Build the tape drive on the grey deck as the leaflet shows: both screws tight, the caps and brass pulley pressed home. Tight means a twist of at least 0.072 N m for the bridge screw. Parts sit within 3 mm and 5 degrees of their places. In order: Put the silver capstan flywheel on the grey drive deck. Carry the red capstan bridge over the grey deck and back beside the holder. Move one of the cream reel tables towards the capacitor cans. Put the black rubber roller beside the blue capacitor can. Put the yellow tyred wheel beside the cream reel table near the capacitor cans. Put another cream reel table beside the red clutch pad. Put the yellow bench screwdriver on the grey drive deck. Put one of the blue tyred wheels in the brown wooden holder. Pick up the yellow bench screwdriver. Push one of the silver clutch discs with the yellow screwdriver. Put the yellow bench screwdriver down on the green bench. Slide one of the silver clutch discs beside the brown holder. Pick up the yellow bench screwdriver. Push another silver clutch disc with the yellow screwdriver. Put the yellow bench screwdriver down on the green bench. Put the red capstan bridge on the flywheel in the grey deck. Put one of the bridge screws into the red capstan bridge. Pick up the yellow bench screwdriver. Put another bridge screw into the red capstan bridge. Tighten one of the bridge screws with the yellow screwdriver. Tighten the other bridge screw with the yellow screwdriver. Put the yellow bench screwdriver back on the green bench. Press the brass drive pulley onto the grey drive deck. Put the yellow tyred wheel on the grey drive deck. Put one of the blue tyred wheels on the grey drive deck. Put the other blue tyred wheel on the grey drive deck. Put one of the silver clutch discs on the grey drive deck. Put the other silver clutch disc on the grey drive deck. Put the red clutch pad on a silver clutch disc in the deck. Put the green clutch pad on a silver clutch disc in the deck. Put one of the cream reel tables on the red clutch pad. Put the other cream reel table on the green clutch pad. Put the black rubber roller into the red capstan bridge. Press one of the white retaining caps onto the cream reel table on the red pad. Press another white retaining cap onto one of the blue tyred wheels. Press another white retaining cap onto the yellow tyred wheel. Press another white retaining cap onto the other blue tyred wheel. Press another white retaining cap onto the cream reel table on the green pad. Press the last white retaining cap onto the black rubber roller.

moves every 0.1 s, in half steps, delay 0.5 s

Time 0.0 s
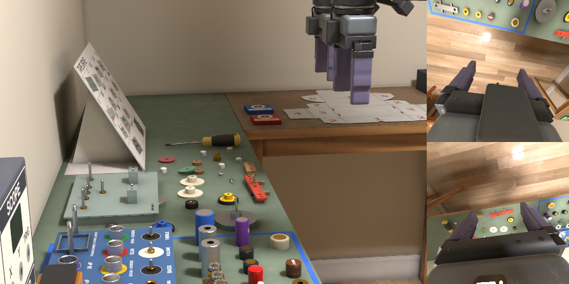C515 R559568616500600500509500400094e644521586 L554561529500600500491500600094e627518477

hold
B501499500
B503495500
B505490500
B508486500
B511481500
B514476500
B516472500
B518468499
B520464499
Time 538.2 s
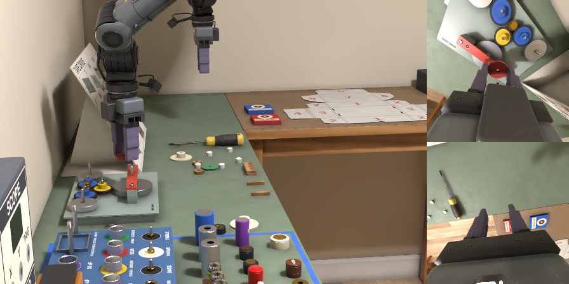C515 R491590758500600500491500600046e481486828 L448609604500600500443500582043e505497580

L474522454
L487526477
L495520491
L499512498
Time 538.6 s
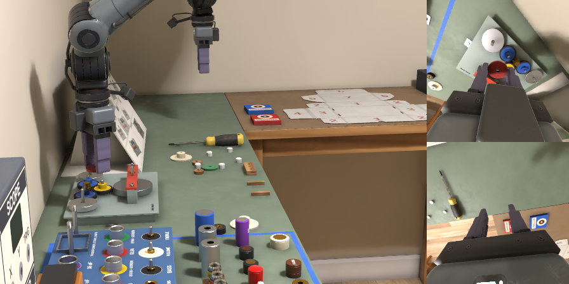C515 R491590758500600500491500600046e481486828 L438610587500600501443500582043e499496581

hold
hold
hold
hold
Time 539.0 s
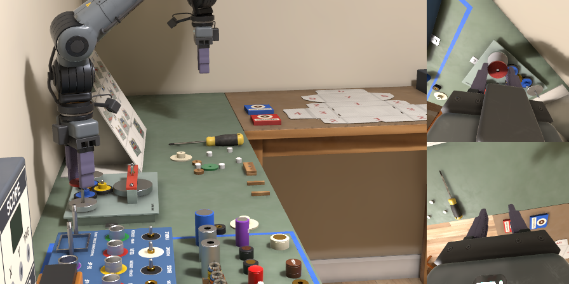C515 R491590758500600500491500600046e481486828 L432614579500600500443500582043e489497588

L503502501
hold
L503504501
L500508500
L500512500
L500510500
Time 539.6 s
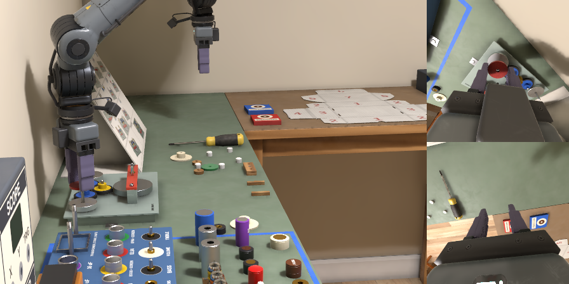C515 R491590758500600500491500600046e481486828 L433615579500600500443500582043e489498589

L500512500
L500518500
L501500502
hold
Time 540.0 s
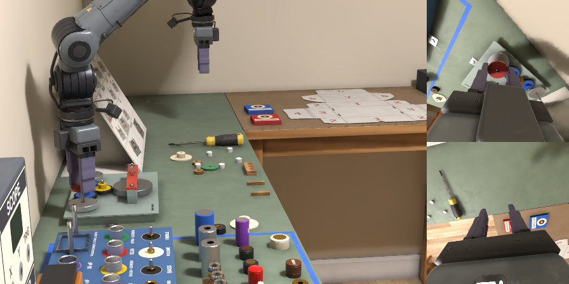C515 R491590758500600500491500600046e481486828 L433616579500600500443500582043e489498589

hold
L498500501
hold
hold
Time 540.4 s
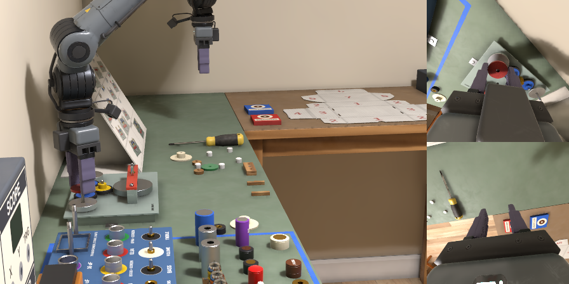C515 R491590758500600500491500600046e481486828 L433616579500600500443500582043e488498590

hold
L499498498
L499496498
hold
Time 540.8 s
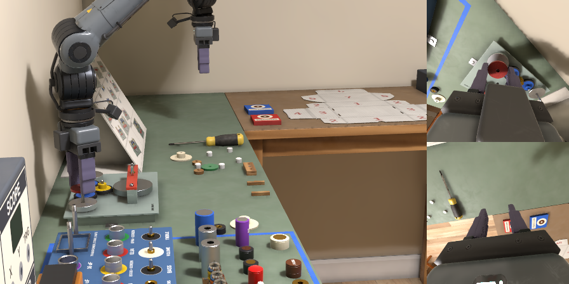C515 R491590758500600500491500600046e481486828 L433617579500600500443500582043e488499590

L500502500
L499508503
L499510503
L498514501
L498518501
L501500502
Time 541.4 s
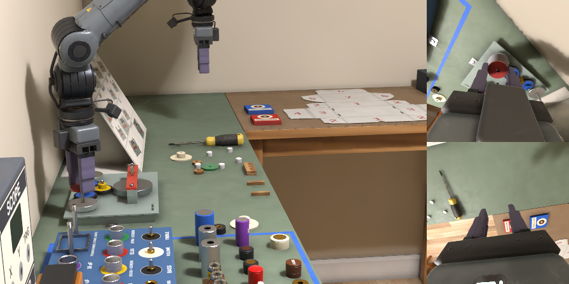C515 R491590758500600500491500600046e481486828 L433616579500600500443500582043e488498590

hold
hold
L498500501
hold
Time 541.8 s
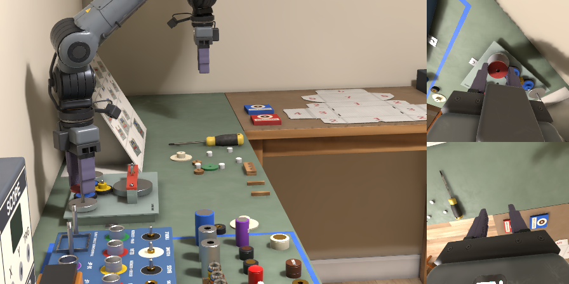C515 R491590758500600500491500600046e481485828 L433616579501600501443500582043e487498591

hold
L499502498
L499506498
L499510498
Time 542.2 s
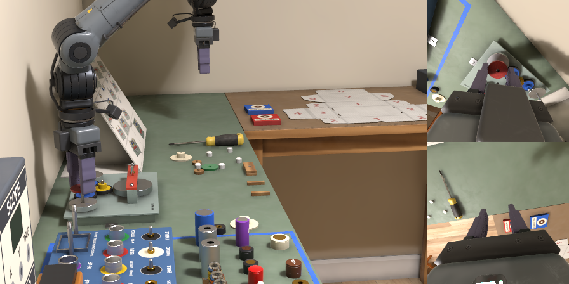C515 R491590758500600500491500600046e481486828 L433617579500600500443500582043e488499590

L499514498
L500500500500500500500
hold
hold
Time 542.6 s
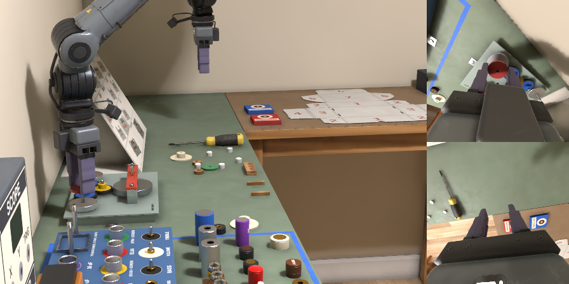C515 R491590758500600500491500600046e481486828 L433617579500600501443500582043e488499591

L497500499
hold
hold
hold
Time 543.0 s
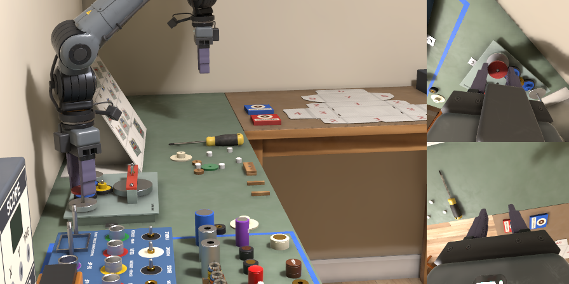C515 R491590758500600500491500600046e481486828 L433617579501600501443500582043e488499591

L497502499499500503500
L497508499
L497512499
L497518499
L497500499
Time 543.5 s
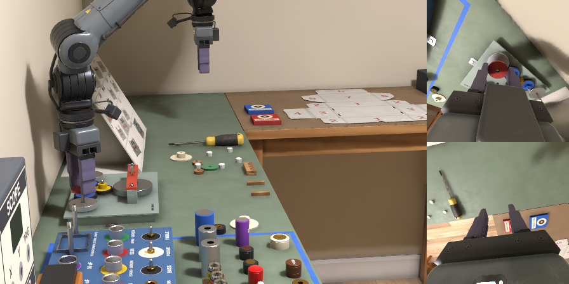C515 R491590758500600500491500600046e481486828 L433617579501600501443500582043e487499591

L497488499
hold
hold
hold
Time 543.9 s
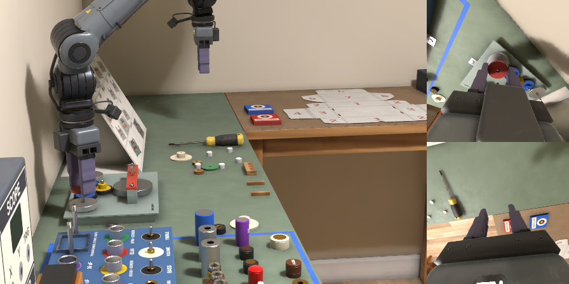C515 R491590758500600500491500600046e481486828 L433618579500600501443499582043e487499592

L497498499500500500500
L497502499
L497506499
L497510499
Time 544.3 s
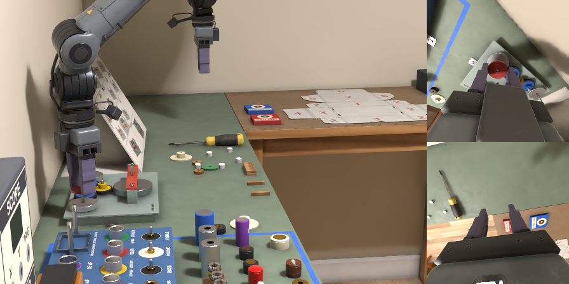C515 R491590758500600500491500600046e481486828 L433617579500600501443500582043e488499590

L497512499
L497512499
L497512499
L497512499
L497512499
